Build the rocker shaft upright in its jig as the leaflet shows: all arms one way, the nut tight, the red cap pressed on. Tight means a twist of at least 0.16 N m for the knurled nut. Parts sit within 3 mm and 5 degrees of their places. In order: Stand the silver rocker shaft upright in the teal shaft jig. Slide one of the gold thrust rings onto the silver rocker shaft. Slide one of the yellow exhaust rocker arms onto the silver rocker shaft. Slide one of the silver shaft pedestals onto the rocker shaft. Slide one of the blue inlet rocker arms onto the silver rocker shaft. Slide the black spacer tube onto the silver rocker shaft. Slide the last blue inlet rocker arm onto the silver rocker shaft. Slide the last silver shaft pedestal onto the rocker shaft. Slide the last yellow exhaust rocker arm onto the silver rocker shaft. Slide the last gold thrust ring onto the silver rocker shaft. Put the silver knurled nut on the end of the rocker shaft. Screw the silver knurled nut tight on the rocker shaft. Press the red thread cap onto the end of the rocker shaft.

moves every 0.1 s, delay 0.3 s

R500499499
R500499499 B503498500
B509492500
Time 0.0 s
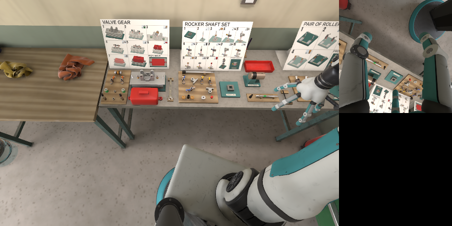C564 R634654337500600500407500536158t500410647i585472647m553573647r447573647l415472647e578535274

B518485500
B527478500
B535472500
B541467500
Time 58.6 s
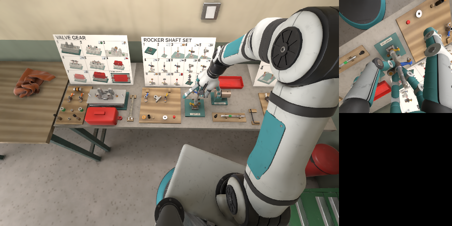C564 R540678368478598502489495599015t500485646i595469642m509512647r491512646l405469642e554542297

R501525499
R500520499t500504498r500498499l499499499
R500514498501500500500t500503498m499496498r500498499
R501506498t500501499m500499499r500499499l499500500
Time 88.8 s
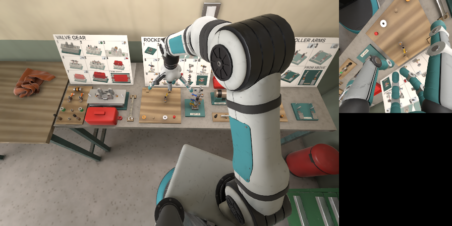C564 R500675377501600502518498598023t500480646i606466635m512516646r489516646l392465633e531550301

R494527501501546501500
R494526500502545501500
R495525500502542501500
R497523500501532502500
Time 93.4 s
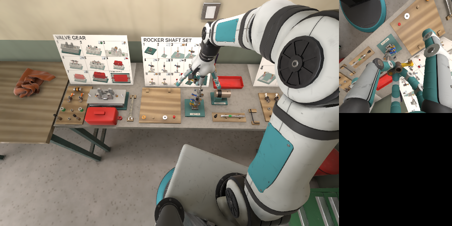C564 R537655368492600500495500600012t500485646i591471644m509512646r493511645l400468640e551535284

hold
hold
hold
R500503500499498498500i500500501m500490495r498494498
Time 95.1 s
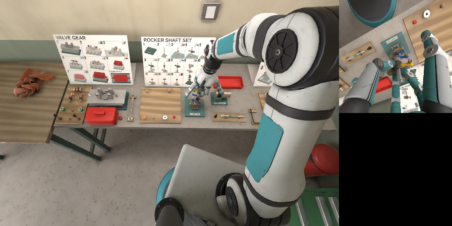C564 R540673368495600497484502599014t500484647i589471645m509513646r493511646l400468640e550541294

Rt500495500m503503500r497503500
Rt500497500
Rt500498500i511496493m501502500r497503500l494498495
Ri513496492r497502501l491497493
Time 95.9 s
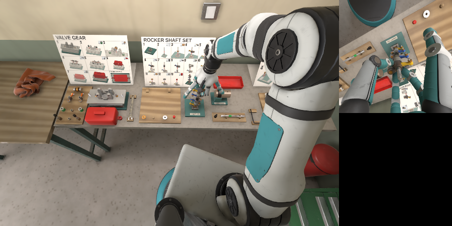C564 R540672368495600497484502599025t500479646i599468640m512517646r489516646l396466637e550541294

R489462496502499497500i503499498
R471475492501497498500
R455491488500495499500i504499496
R447499487500494500500i503499497
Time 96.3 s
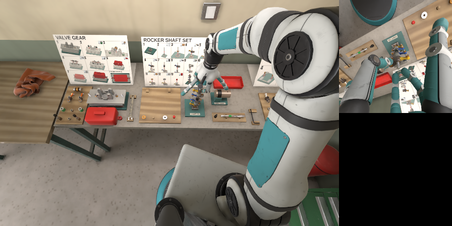C564 R539660368499600499483501599031t500477647i608465634m513519647r486519646l390464631e549536285

R446500486500494501500
R447500485500494501500
R447501485500493501500l500500501
R447506486500492501500
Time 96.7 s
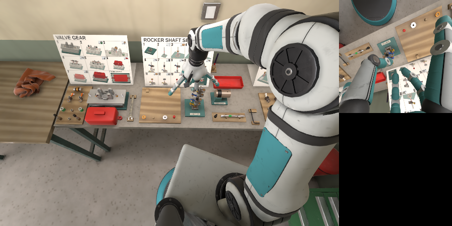C564 R522656364500600500476500597031t500477646i611464630m513519647r486519646l388464629e544535283

R449513487500492501500l500500501
R453522488500491501500
R456530489500490501500
R459535489500489501500l499500499
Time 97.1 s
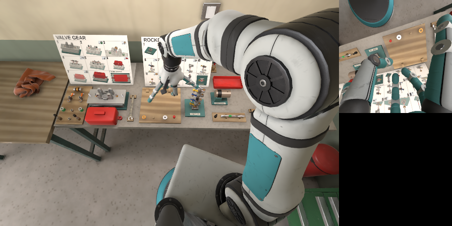C564 R498658358500600500466500594031t500477646i612464630m513519647r486519646l387463629e536537283

R463538490500488501500
R468542491500488501500
R473546492501487501500l498499498
R478547494501486501500
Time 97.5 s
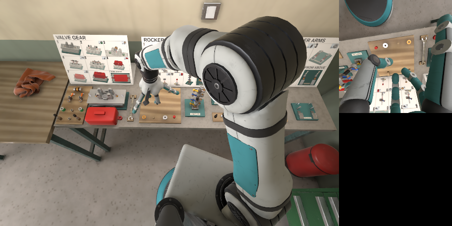C564 R478670353500600500452500588031t500477646i612464630m513519647r486519646l389464631e524543289

R484546495500487501500
R491538496500492500500
R496527498501496500500
R498513499501498501500
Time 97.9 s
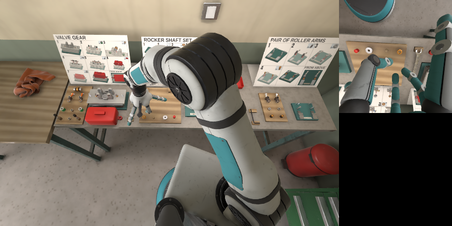C564 R465691350500600500436500576031t500477646i612464630m513519647r486519646l388464630e512555296

hold
hold
hold
hold
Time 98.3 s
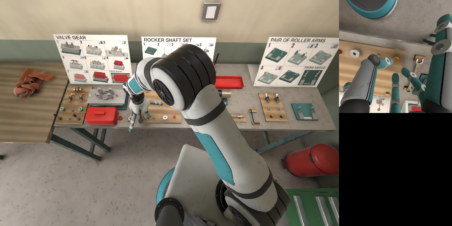C564 R462703349500600500429500571031t500477646i612464630m513519647r486519646l387463629e507563299

R501510499
R501521498
R500524498
R500520499t500501500m499498500r501499500
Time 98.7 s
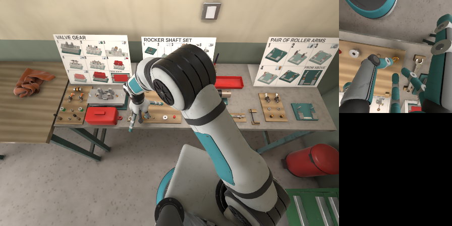C564 R462704349500600500429500571031t500477646i612464630m513519647r486519646l387463629e507563300

R501512499t500504500m497495500r503496500
R501504499
Rt500504500m497495499r503496500
R501500499t500504500r503496500
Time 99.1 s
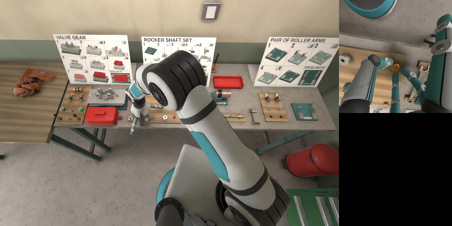C564 R462714349500600500429500571028t500478646i612464630m513517647r487518647l387463629e503570303

Rt500501499r501499499
R500500499t500503498i498500501m497497498r502497498l502501501
Rt500506496i494502505m495494496r504495496l505502504
R501496499t500508496l508503507
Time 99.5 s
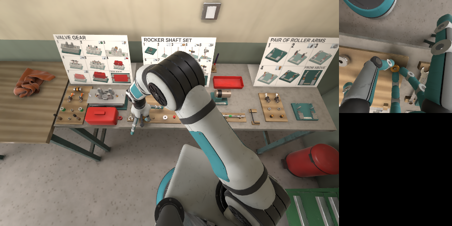C564 R462715349500600500429500571019t500482646i612464630m510513647r490514647l387463629e503570303

R501484499t500507497i494502505r504495497l507502506
R502470499500501500500i494502505l504501503
R506455500500504500500i494502505l503501502
R511445502500508500500i494502504
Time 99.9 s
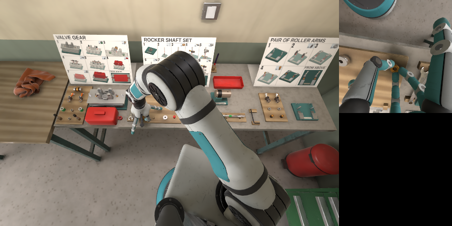C564 R462714349500600500429500571017t500483645i607465634m509512646r490514646l396466637e503570303

R516442503500512500500i494502504r503495497l503501502
R520444503499513500500i493502504l504501502
R526447505499513500500i493502504
R532450507500513499500i493502504l503501502
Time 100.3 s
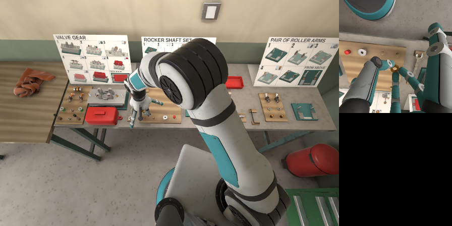C564 R465693350499600500436499577017t500483645i600467639m509512646r490514646l400468640e510558297

R539454508500513499500i494502503l504501502
R543459509499512500500
R548466511499511500500
R552474512500510499500i498501501l503501501
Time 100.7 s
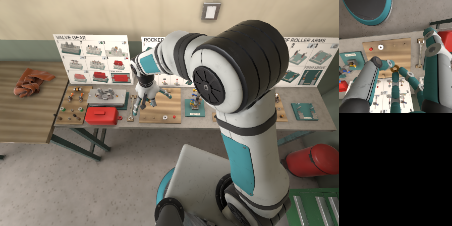C564 R477670352499600500452499588017t500483645i593470643m509512646r490513645l403469642e523544289

R555484512500509499500
R558493512500508499500l503501501
R559498512500507499500
R558500513500507499500
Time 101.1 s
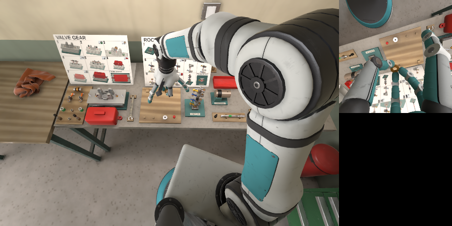C564 R502656359499600500469500595017t500483645i589471645m509512646r490513645l409470644e538536282

R556501512500507499500
R551502510500506499500
R537506507500504499500
R521510503
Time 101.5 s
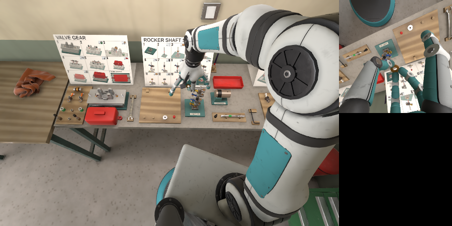C564 R527656365499600500480500598017t500483645i589471645m509512646r490513645l410471645e546535283

R508507501501501499500
hold
R500499498
hold
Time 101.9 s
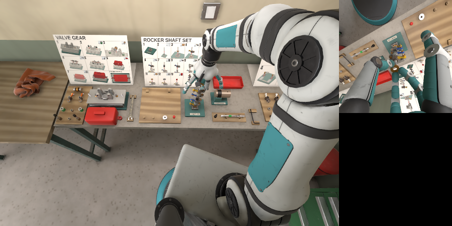C564 R538660367500600500484500599017t500483645i589471645m509512646r490513645l410471645e549536286

hold
R500504499
R499510499
R499513499
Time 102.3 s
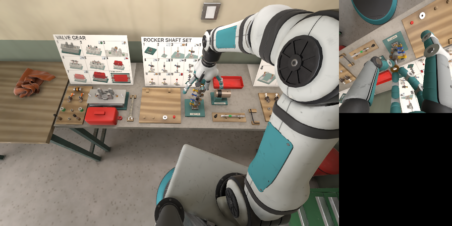C564 R538660367500600500484500599017t500483645i589471645m509512646r490513645l410471645e549536286

R500513499
R501512498
R501511498
R500506499
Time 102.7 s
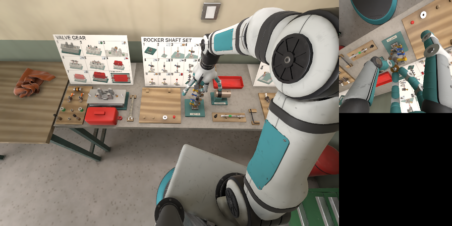C564 R538665367500600500484500599017t500483645i589471645m509512646r490513645l410471645e548538289

R500502499
hold
Rm497495497r503496498
hold
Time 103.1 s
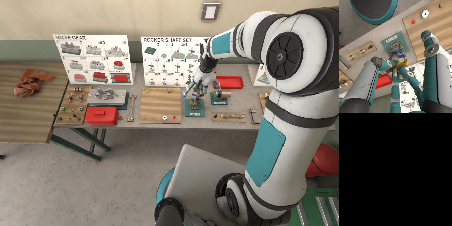C564 R538669367500600500484500599017t500483645i589471645m509512646r490513645l410471645e548539291

Rt500505498m498496498r502497499
Rt500502499m499499499r501499499
Rt500499500m500501500r500500499
hold
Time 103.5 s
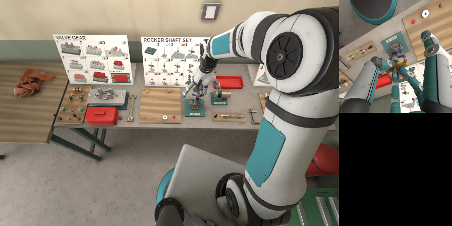C564 R538669367500600500484500599017t500483646i589471645m509512646r490514646l410471645e548539291

R501496499t500499500m500501500r499501500
R501487499t500499500m501501500
R501481499t500497500m502502500r498503500
R501486498r498502500
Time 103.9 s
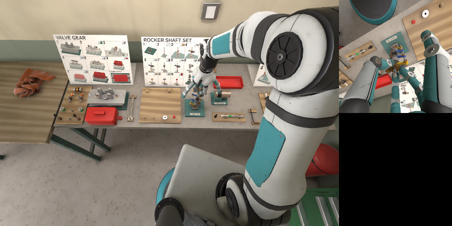C564 R538668367500600500484500599020t500481646i589471645m510513646r489515645l410471645e548539291

R500495498i509497495m502503500l491497495
R500499499i515495491m502503501r499502501l484495491
Rt500499501i518494489m502503501l484495490
Ri510497494r499502501l491497494
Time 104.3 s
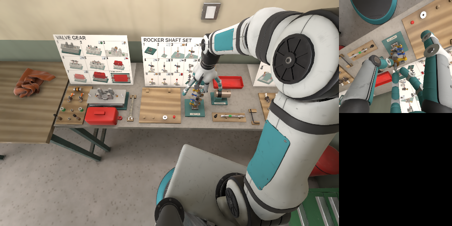C564 R538663367500600500484500599025t500478646i590471645m512515646r488517646l409470644e548537288

Rt500490504i501500499m506509503r494509504l499500499
Rt500468506i490503506m519526506r481526506l508503505
Rt500451504i484505509m531543503r469542503l515505509
Rt500446498i484505509m534547498r467545498l517506510
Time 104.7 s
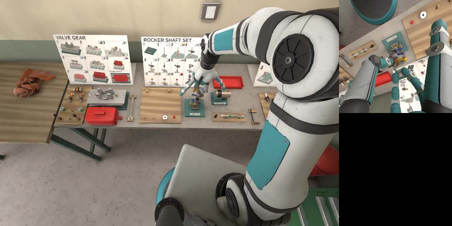C564 R538663367500600500484500599032t500476647i605466636m514519647r486519647l395466636e548537288

Rt500463495i488504506m524534494r475534494l513504507
Rt500478494m513518494
Rt500490496
hold
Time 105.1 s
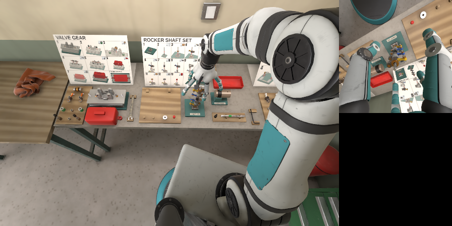C564 R538663367500600500484500599147t500419650i589471645m548566650r452565650l411471645e548537288

hold
R499487498500500501500t500506500i498501500m499499500r501499500l502501500
R494476496500499501500t500510500i494502500m497496500r503496500l505502500
R477480489500496500500t500512500i492503500m495493500r505493500l508503500
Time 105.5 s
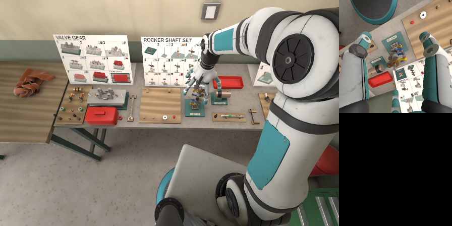C564 R538663367500600500484500599158t500409646i586472646m553572646r447573647l414472647e548537288

R459492482500494500500t500511500i490503500m494492500r506492500l510503500
R451500479500493500500t500508500i490503500m494491500r506491500l510503500
R451506479500493500500t500506501i490503500m493491500r506491500l510503500
R455517480500492501500t500504500i489503500m493491500r506491500l510503500
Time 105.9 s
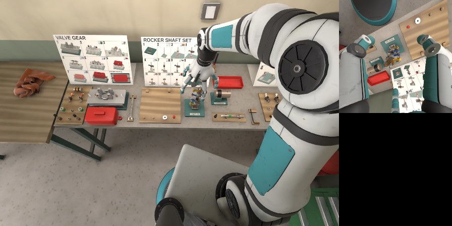C564 R530656364500600500480500598148t500420646i579475647m549567647r451567647l421474647e547535283

R460527482500491501500t500504500i489503500m493491500r507491500l510503500
R466537485500491501500t500505500i489504500m493491500r507491500l510503500
R472544487500491501500t500507500i489504500m493491500r507491500l510503500
R478548489500491501500t500508500i489504500m493490500r507491500l510503500
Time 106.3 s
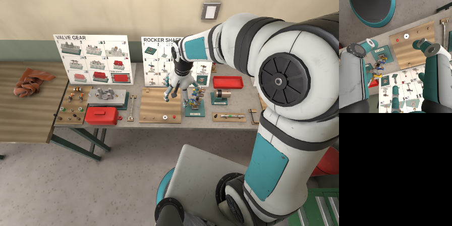C564 R509662356500600500469500595125t500428647i566478647m541556647r459557647l433478647e541535281

R482550491500490501500t500508500i489504500m493490500r507491500l511504500
R486550493500490501500t500508500i489504500m493490500r507491500l511504500
R490547495500491500500t500509500i489503500m493490500r507490500l511504500
R494537496501494500500t500509500i488503500m493490500r507490500l511504500
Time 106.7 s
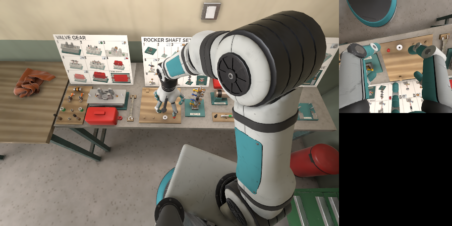C564 R497682350500600500456500590102t500436647i554483647m533546647r467546647l444482647e531542290

R498527497501497501500t500510500i488503500m493490500r507490500l511504500
R500513498t500510500i488504500m493490500r507490500l512504500
Rt500511500i489504500m493490500r507490500l512503500
Rt500511500i489504500m494491500r507490500l512503500
